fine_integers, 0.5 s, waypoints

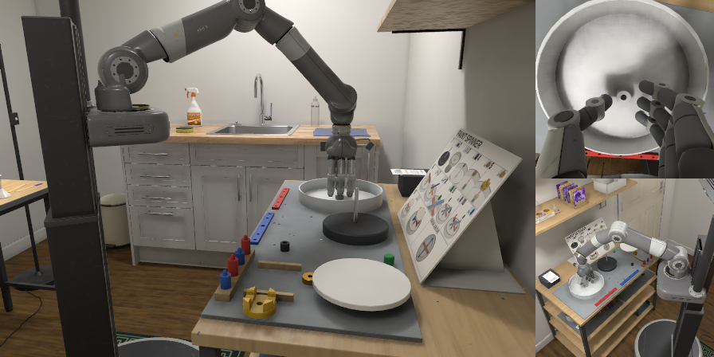R 696 -84 53, -1 -2 -100, -46 -89 3, 42, tips 0 -33 176, 30 31 178, 0 31 178, -30 31 178. Base. Camera 33 -1181 416, 34 91 -25, 93 -36 -2
69599,-8430,5332,30265,-7440,-110,4154,0,-3347,17552,3034,3138,17776,0,3137,17775,-3034,3136,17775,0,0,0

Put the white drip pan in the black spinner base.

69718,-8464,3351,30266,-7445,-96,4203,0,-3388,17562,3034,3168,17783,0,3168,17783,-3034,3168,17783,11,0,-1
